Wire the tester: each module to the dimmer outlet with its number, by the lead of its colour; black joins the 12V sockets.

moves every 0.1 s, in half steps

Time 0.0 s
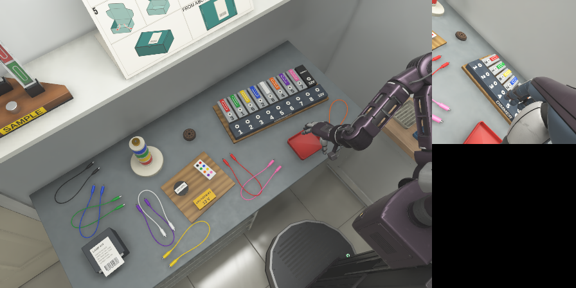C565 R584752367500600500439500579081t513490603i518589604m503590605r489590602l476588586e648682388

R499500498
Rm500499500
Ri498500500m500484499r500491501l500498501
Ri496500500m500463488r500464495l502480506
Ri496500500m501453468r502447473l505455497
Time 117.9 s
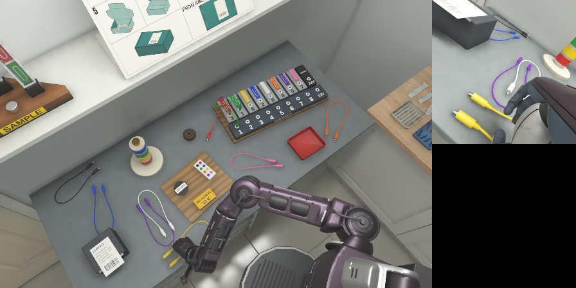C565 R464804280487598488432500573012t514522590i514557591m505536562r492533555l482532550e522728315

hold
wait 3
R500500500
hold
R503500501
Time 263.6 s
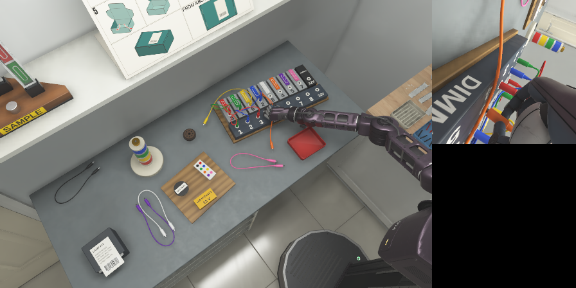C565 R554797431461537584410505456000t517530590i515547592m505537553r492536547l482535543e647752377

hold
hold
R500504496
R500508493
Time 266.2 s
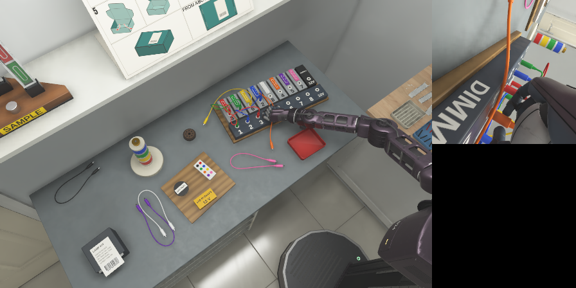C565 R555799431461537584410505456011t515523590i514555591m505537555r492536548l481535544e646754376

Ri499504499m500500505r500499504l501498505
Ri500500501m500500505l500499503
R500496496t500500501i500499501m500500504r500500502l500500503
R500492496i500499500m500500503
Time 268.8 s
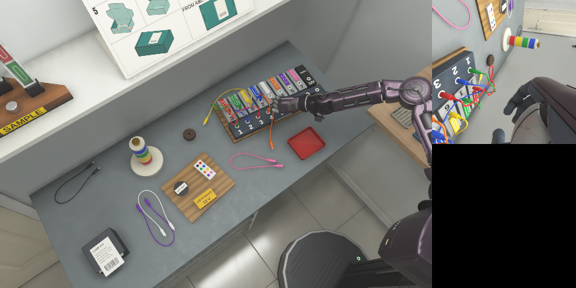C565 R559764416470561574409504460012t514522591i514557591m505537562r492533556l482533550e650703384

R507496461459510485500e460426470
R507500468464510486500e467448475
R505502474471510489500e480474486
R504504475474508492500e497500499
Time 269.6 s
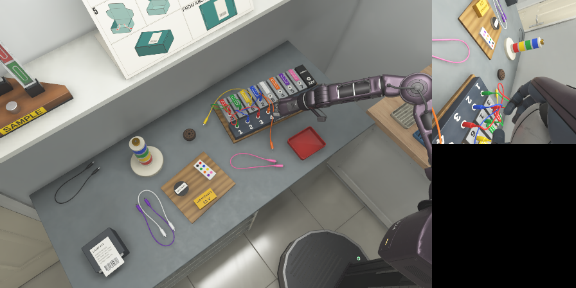C565 R561765407486586549406503467012t514522591i514557591m505537562r492533556l482533550e645694380

hold
hold
hold
B502500500
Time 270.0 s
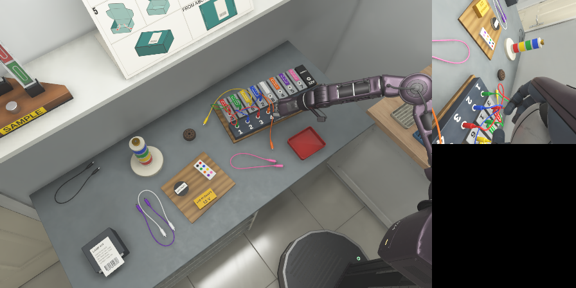C565 R561765407486586549406503467012t514522591i514557591m505537562r492533556l482533550e645694380

B511497500
B525493500
B535491501
B535491501
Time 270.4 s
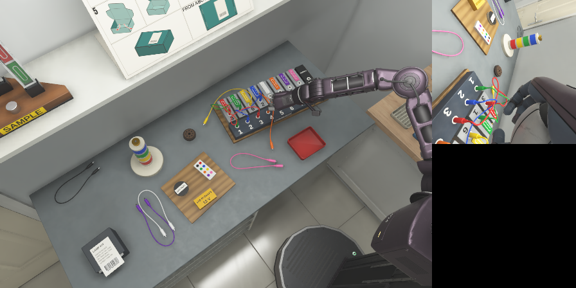C565 R555765415485586549406503467012t514522591i514557591m505537562r492533556l482533550e640694387

B524494501
hold
hold
hold
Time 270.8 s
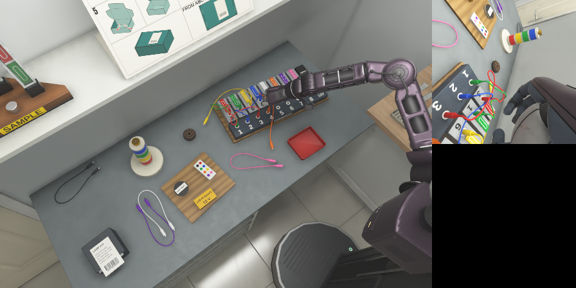C565 R552765418485586549406503467012t514522591i514557591m505537562r492533556l482533550e636693392

hold
hold
hold
hold
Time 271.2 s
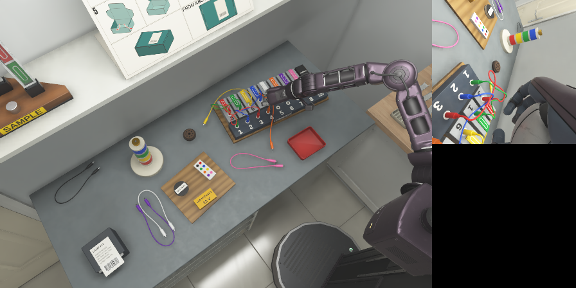C565 R552766419486586548406503467012t514522591i514557591m505537562r492533556l482533550e636694392

hold
hold
hold
hold
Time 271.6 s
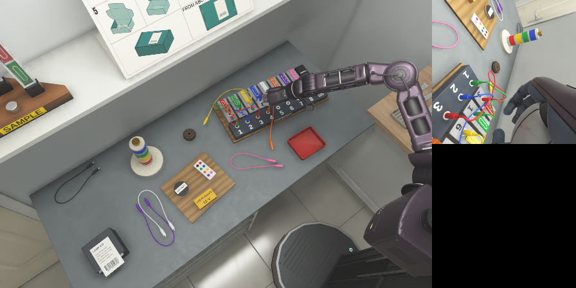C565 R552765418485586549406503467012t514522591i514557591m505537562r492533556l482533550e636694392

R500498496495502499500
R501496490485504495500
R505500476470508492500e520544518
R509510464456510489500e518554519
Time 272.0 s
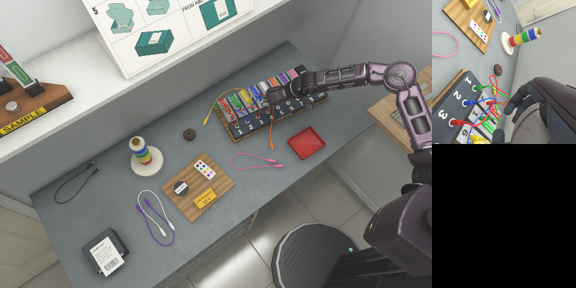C565 R552765415490592538405502470012t514522591i514557591m505537562r492533556l482533550e637697393

R513538451449512488500e510562517
R513568444446512487500
R512602445452512489500
R509622456457510490500
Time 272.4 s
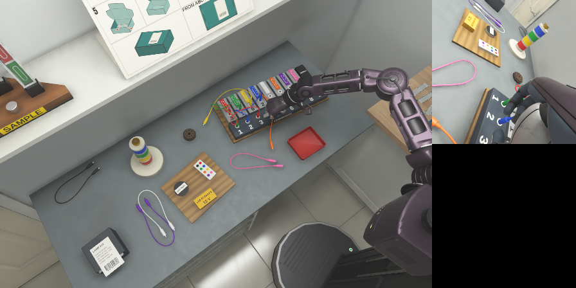C565 R555780405499600506403501477012t514522591i514557591m505537562r492533556l482533550e638710396

R508632470465508492500e480598498
R507626480472506496500e477598493
R505598488480506498500
R502566492488504500500
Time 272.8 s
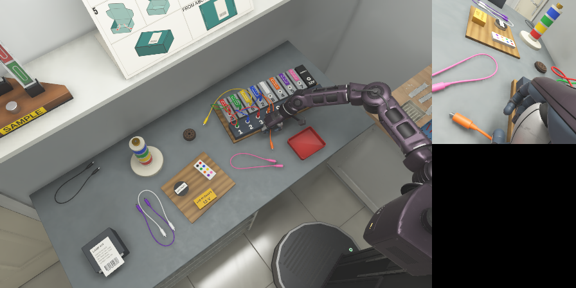C565 R556801402503599488402500481012t514522591i514557591m505537562r492533556l482533550e634727395

R501530497496502500500
hold
hold
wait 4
R501496497
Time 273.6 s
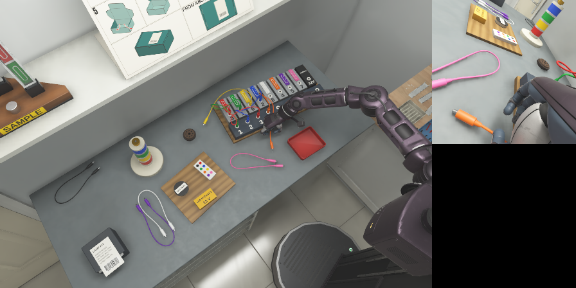C565 R556804401502599487402500481012t514522591i514557591m505537562r492533556l482533550e633731394

hold
hold
hold
R503512482503502501500
R507528468507504500500
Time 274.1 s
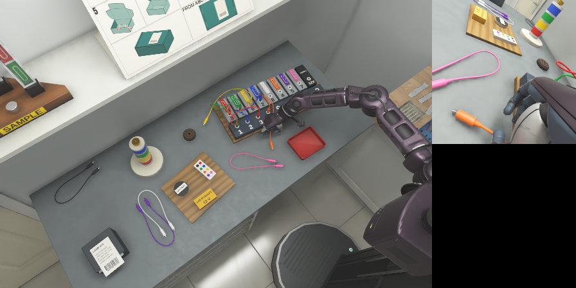C565 R556804401502599488402500482012t514522591i514557591m505537562r492533556l482533550e633731394

R509542456510506501500
R508546458508504502500
R505540469505502501500
R503532485
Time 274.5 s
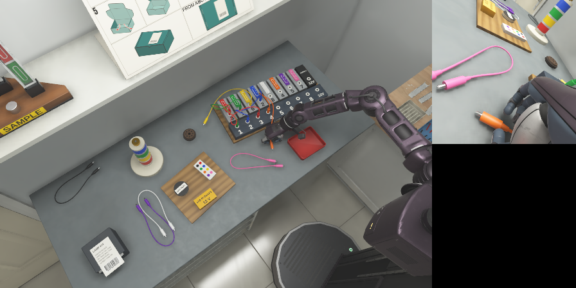C565 R558813394501600493401500484012t514522591i514557591m505537562r492533556l482533550e633732394

R501516495
hold
hold
hold
Rt500505499i500495500
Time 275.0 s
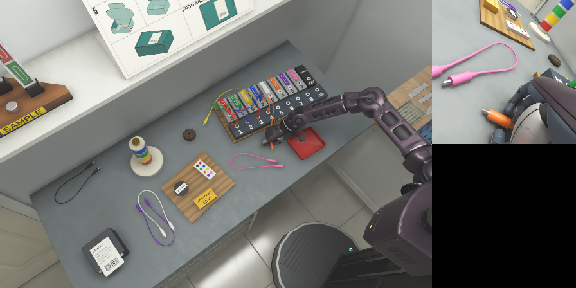C565 R558815394501600493401500484012t514522591i514557591m505537562r492533556l482533550e633733394

hold
Rt500504500i501495500
Ri501495500
Rt500501500i501495500
